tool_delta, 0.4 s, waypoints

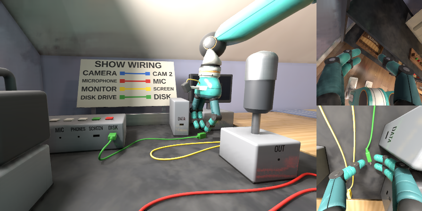R 140 117 430, -5 100 4, -33 -6 94, 20, tips 0 -18 144, 12 19 146, -12 19 146. L -272 389 -39, -7 72 70, 73 -44 52, 40, tips 0 29 145, 12 -28 146, -12 -28 146. Base. Camera 936, 0 12 99, 100 0 0

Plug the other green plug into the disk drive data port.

R500500517500502501505t500496502i500502501m500501501 L500500500500500500499t500500499i500500500m500500500 B500500500
